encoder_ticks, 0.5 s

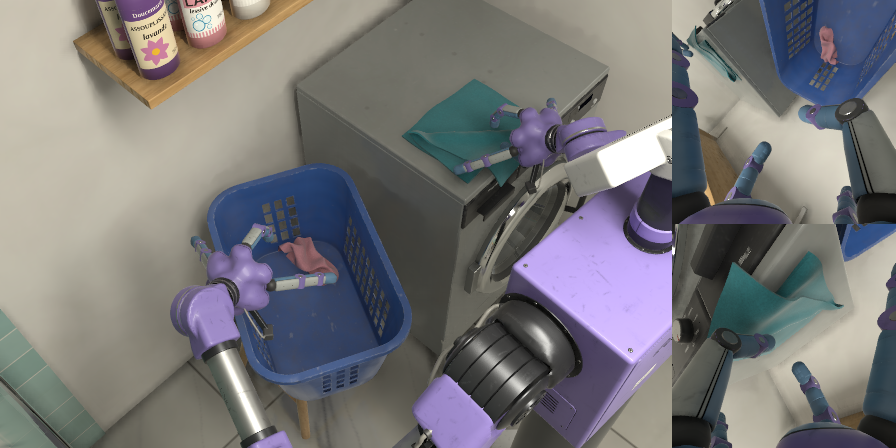R joints -26 46 137 25 -69 59, 511 -355 940, 78 -8 -62, 62 2 78, 39, tips 0 -30 179, 146 0 157, 0 29 179, -146 0 157. L joints 4 46 108 111 -80 -26, 581 270 999, 41 -71 -57, -29 49 -82, 59, tips 0 39 179, 144 0 160, 0 -39 179, -144 0 160. Camera -157 644 2226, 47 -35 -81, -65 -76 -5
1750,2569,3603,2337,1264,2724,39,0,-30,179,146,0,157,0,29,179,-146,0,157,2090,2576,3281,3317,1142,1752,59,0,39,179,144,0,160,0,-39,179,-144,0,160

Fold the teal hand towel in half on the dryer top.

1513,2578,3619,1813,1540,2957,39,0,-29,179,147,0,157,0,29,179,-146,0,157,2091,2574,3282,3314,1140,1754,59,0,40,179,146,0,157,0,-40,179,-146,0,157
